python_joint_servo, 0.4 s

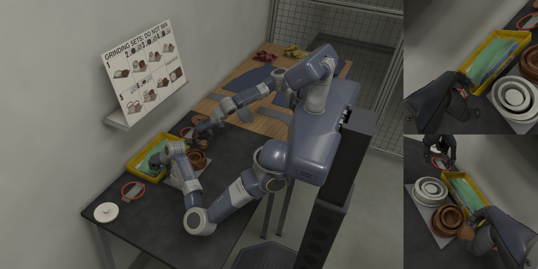R joints 47 82 -103 100 57 -48 41, 522 -129 102, -1 0 -100, 91 42 -1, 32, tips 15 20 124, 24 67 125, 5 67 125, -10 43 56, -22 42 51. L joints 36 52 -67 87 35 -72 23, 582 135 98, -1 0 -100, -97 25 1, 51, tips 15 -14 124, 24 -80 125, 6 -80 125, -10 -40 66, -21 -39 60. Torso joints 604. Base. Camera -92 982 1170, 38 -68 -63, -87 -49 1
right.servo_j([0.820, 1.436, -1.801, 1.738, 0.988, -0.837, 0.714])
right.gripper.move(0.032)
right.move_thumb(0.015, 0.020, 0.124)
right.move_index(0.024, 0.067, 0.125)
right.move_middle(0.005, 0.067, 0.125)
right.move_ring(-0.010, 0.043, 0.056)
right.move_little(-0.022, 0.042, 0.051)
left.servo_j([0.635, 0.904, -1.173, 1.522, 0.614, -1.251, 0.393])
left.gripper.move(0.051)
left.move_thumb(0.015, -0.014, 0.124)
left.move_index(0.024, -0.080, 0.125)
left.move_middle(0.006, -0.080, 0.125)
left.move_ring(-0.010, -0.040, 0.066)
left.move_little(-0.021, -0.039, 0.060)
torso.move(0.604)
base.move(0.000, 0.000, 0.000)

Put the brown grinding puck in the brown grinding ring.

right.servo_j([0.717, 1.418, -1.770, 1.701, 0.955, -0.887, 0.776])
right.gripper.move(0.017)
right.move_thumb(0.018, 0.055, 0.113)
right.move_index(0.021, 0.050, 0.120)
right.move_middle(0.005, 0.051, 0.119)
right.move_little(-0.021, 0.041, 0.052)
left.servo_j([0.634, 0.938, -1.122, 1.390, 0.613, -1.206, 0.373])
left.move_thumb(0.015, -0.013, 0.124)
left.move_little(-0.021, -0.039, 0.059)
